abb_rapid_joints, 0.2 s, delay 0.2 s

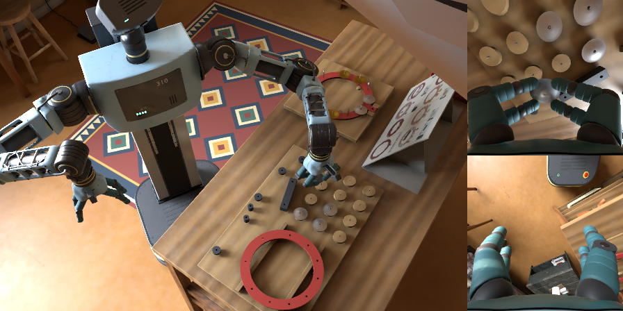R joints 89 72 -69 133 103 -104 -27, 356 -241 215, 0 0 -100, 0 100 0, 112, tips 19 -66 131, 19 66 131, -19 66 131, -19 -66 131. L joints 30 60 -23 102 65 -104 120, 467 377 75, 1 1 -100, 13 -99 -1, 15, tips 19 15 109, 19 -16 109, -19 -16 109, -19 16 109. Torso joints 638. Base. Camera 1077 -72 1248, -56 17 -81, 39 92 -7
T_ROB_R: MoveAbsJ [89.0,71.8,-69.1,132.8,103.0,-104.4,-27.4], vmax, fine, tool0;
T_ROB_R: g_MoveTo 111.7;
T_ROB_R: Set_thumb [18.6,-65.9,131.1];
T_ROB_R: Set_index [18.6,65.7,131.2];
T_ROB_R: Set_middle [-18.6,65.7,131.2];
T_ROB_R: Set_ring [-18.6,-65.7,131.2];
T_ROB_L: MoveAbsJ [30.1,59.6,-22.8,102.2,65.1,-104.2,119.9], vmax, fine, tool0;
T_ROB_L: g_MoveTo 14.6;
T_ROB_L: Set_thumb [18.5,15.0,108.5];
T_ROB_L: Set_index [18.6,-15.8,108.7];
T_ROB_L: Set_middle [-18.6,-15.9,109.1];
T_ROB_L: Set_ring [-18.6,15.6,108.8];
Set_torso [638.5];
Set_base [0.0,0.0,0.0];

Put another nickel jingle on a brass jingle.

T_ROB_R: MoveAbsJ [88.8,71.8,-69.3,132.8,102.7,-104.3,-27.6], vmax, fine, tool0;
T_ROB_R: Set_thumb [18.6,-65.8,131.2];
T_ROB_L: MoveAbsJ [4.0,95.1,-13.2,108.7,90.8,-79.3,114.5], vmax, fine, tool0;
T_ROB_L: g_MoveTo 0.3;
T_ROB_L: Set_thumb [18.5,13.2,107.6];
T_ROB_L: Set_index [18.6,-13.3,106.7];
T_ROB_L: Set_middle [-18.6,-13.0,107.0];
T_ROB_L: Set_ring [-18.6,12.7,106.8];
Set_torso [639.4];
